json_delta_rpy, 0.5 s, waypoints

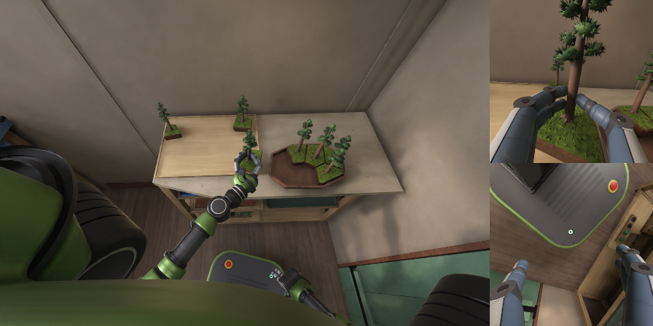R 116 -173 527, 13 16 -98, 63 75 20, 126, tips 0 -75 146, 12 74 147, -12 74 147. L 498 100 992, 99 12 -2, 12 -99 3, 10, tips 0 14 144, 12 -12 146, -12 -13 147. Camera 96 16 1626, 50 12 -86, 24 -97 0

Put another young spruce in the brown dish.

{"right": {"position": {"x": 0.3, "y": -0.2, "z": -0.1}, "thumb": {"thumb_x": 0.0, "thumb_y": 0.1, "thumb_z": 0.0}, "index": {"index_x": 0.0, "index_y": -0.1, "index_z": 0.0}, "middle": {"middle_x": 0.0, "middle_y": -0.1, "middle_z": 0.0}}, "left": {"position": {"x": 9.3, "y": -110.0, "z": -2.2}, "rotation": {"roll": 1.1, "pitch": 2.9, "yaw": -38.4}, "grip": 0.00, "thumb": {"thumb_x": 0.0, "thumb_y": -13.6, "thumb_z": -6.1}, "index": {"index_x": 0.0, "index_y": 11.3, "index_z": -4.6}, "middle": {"middle_x": 0.0, "middle_y": 13.7, "middle_z": -5.9}}}
